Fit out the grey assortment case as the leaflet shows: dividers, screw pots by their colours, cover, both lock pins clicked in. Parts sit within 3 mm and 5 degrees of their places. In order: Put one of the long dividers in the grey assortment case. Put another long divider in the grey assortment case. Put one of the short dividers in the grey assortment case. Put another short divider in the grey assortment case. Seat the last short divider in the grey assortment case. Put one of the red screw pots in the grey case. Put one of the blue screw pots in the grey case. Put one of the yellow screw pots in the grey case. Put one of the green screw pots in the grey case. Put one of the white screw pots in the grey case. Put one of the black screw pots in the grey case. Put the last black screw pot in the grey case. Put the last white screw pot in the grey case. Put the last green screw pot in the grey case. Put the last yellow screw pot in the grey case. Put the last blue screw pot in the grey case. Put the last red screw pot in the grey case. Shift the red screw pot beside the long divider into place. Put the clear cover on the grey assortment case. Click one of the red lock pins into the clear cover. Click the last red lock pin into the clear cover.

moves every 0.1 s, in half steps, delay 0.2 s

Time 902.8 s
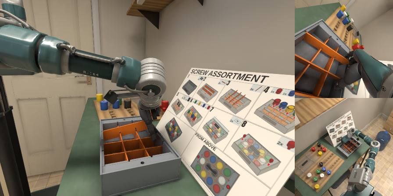C514 R504555363523597512478494597067t515488623i516598625m507542573r490540566l478539560e425491323

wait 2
R502540513
Ri496500499
hold
Rm499505508
hold
Ri496499500
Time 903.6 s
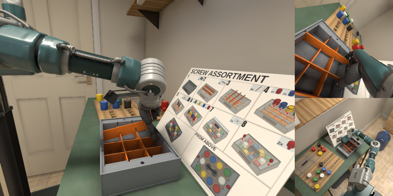C514 R504555363523597512478494597068t515488623i516598626m506544573r490540566l478539560e425491323

Ri496498500
Rm499504508
hold
Ri496498500m499504508
Ri496498500
R502540508
R504540503i496498500
R505540497
R505540493m500503508
R505540493
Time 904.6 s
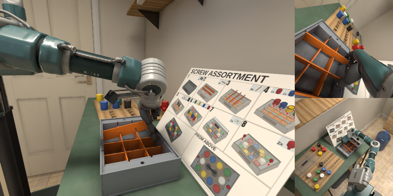C514 R504555363523597512477494597069t515488623i516598626m505545575r490540566l478539560e425492323

Ri496496500m500502507
hold
hold
R505542502m500500503
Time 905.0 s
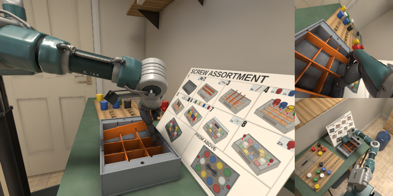C514 R504555362523597512477493597069t515488623i515597626m506546578r490540566l478539560e425492323

Ri497497500
Ri498497500m500499502
Rm500499501
Ri498497501m500498501
Rm500498500
Ri499497501
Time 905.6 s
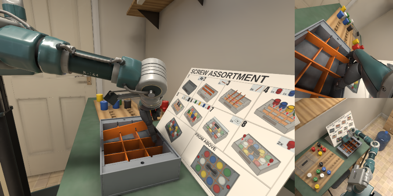C514 R504555362523597512477493597068t515488623i514596626m506546578r490540566l478539560e425492323

Ri499498500m501498500
Ri499500500m501498500
Ri499501499m501497500
Ri500503499m500497499
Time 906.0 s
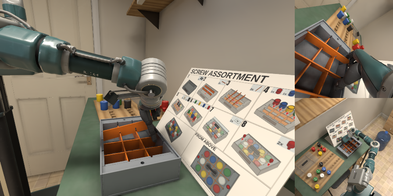C514 R504555363523597512476494597067t515488623i514594627m506545576r490540566l478539560e425492323

Ri500504499m500497499
Ri500504499m500496499
Rm500496499
Rm500496499
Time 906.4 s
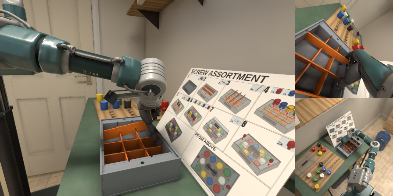C514 R504555363524596512476494597068t515488623i515596626m506544575r490540566l478539560e425492323

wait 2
Rm501497499
hold
Ri500501500
hold
Ri500499500
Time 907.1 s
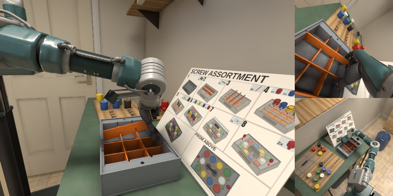C514 R504555364524596511476495597067t515488623i515597626m506543574r490540566l478539560e425492323

Ri500504499m500498499
Ri500507498
Ri500508498
Ri500506499
Ri500504499
hold
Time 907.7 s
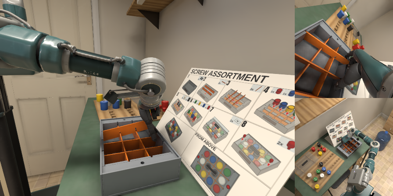C514 R504555364524596511476495597072t515488623i515606624m506543574r490540566l478539560e425492323

hold
Ri500499500
hold
hold
hold
hold
hold
hold
Rm500498499
hold
hold
hold
hold
Rm501498500
hold
hold
hold
hold
hold
hold
hold
hold
hold
Rm500497500
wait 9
Rm500498499
hold
hold
hold
R505536493
R503528496
R501520497
